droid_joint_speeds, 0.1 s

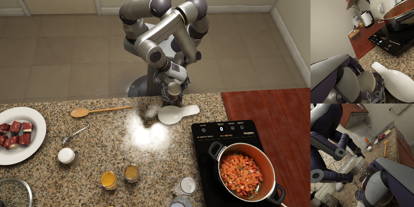R joints -56 61 96 69 -76 42, 528 162 67, 85 49 -17, 50 -87 0, 16, tips 17 27 134, 24 64 135, 6 55 135, -13 62 132. L joints -34 42 75 -38 106 145, 496 145 133, 0 0 -100, 27 -96 -1, 55, tips 18 -12 137, 26 -86 138, 6 -83 138, -11 -28 70. Camera 1029 120 945, -47 -5 -88, -21 98 6

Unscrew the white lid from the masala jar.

[0.00, 0.00, 0.00, 0.00, 0.00, 0.00, 0.99, 0.000, 0.000, 0.000, 0.000, 0.000, 0.000, 0.000, 0.000, 0.000, 0.000, 0.000, 0.000, -0.01, 0.00, -0.06, -0.01, 0.06, -0.03, 0.62, 0.000, 0.000, 0.000, 0.000, 0.000, 0.000, 0.000, 0.000, 0.000, 0.000, 0.000, 0.000]
